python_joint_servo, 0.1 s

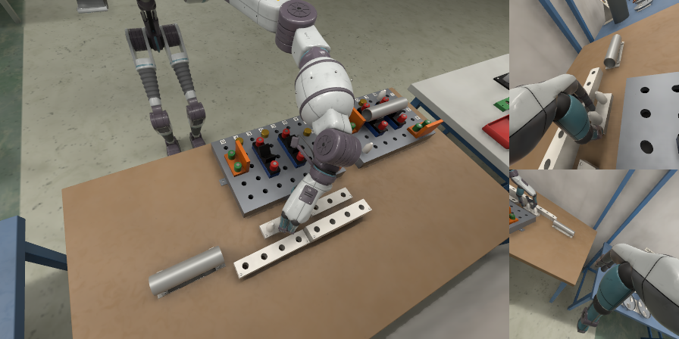R joints 93 89 -28 131 -94 86 -139, 543 -404 315, 0 0 -100, 100 0 0, 119, tips 21 -14 152, 30 130 154, 6 130 155. L joints 119 27 -94 45 118 -52 -43, 1018 189 41, 2 -3 -100, -64 77 -3, 22, tips 21 -28 153, 22 -88 155, 9 -54 92. Torso joints 351. Base. Camera 1169 -41 674, -45 27 -85, 38 92 9
right.servo_j([1.616, 1.553, -0.497, 2.283, -1.649, 1.506, -2.419])
right.gripper.move(0.119)
right.move_thumb(0.021, -0.014, 0.152)
right.move_index(0.030, 0.130, 0.154)
right.move_middle(0.006, 0.130, 0.155)
left.servo_j([2.084, 0.474, -1.649, 0.786, 2.052, -0.914, -0.744])
left.gripper.move(0.022)
left.move_thumb(0.021, -0.028, 0.153)
left.move_index(0.022, -0.088, 0.155)
left.move_middle(0.009, -0.054, 0.092)
torso.move(0.351)
base.move(0.000, 0.000, 0.000)

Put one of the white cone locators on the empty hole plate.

left.servo_j([2.083, 0.474, -1.649, 0.787, 2.051, -0.913, -0.744])
left.gripper.move(0.020)
left.move_thumb(0.021, -0.030, 0.153)
left.move_index(0.022, -0.085, 0.155)
